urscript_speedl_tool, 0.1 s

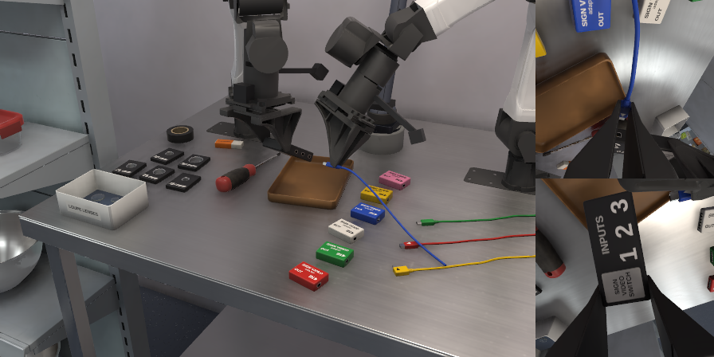R 2 420 956, -6 99 -11, 74 -4 -67, 43. L 107 456 948, -57 81 -14, -59 -52 -62, 10. Camera 548, -2 46 89, 100 3 0

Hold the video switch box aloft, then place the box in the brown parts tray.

speedl(in_tool([0.000, 0.000, 0.000, 0.00, 0.00, 0.00]), a=5) # right
rq_move(123) # right
speedl(in_tool([-0.017, 0.003, 0.003, 0.00, 0.00, 0.00]), a=5) # left
rq_move(238) # left
